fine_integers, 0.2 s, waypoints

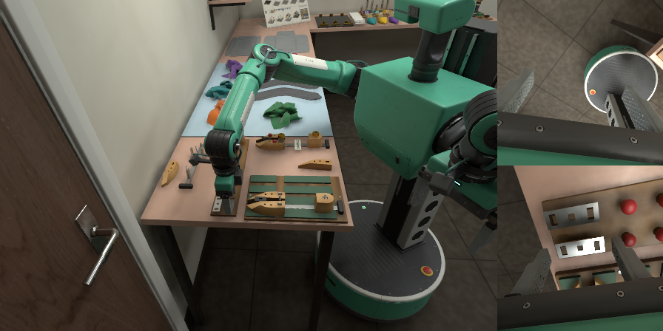R 689 -15 857, 0 0 -100, -46 -89 0, 76. L 399 399 1058, 0 0 -100, 0 -100 0, 110. Base. Camera 828 599 1492, -25 -74 -63, -93 37 -7
68919,-1540,85653,30488,-7462,-5,7557,39850,39941,105801,-31412,-16,41,11000,0,0,0

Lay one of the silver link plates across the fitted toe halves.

68917,-1547,85050,30502,-7467,7,7557,39867,39915,105806,-31402,-15,24,11000,23,-10,0
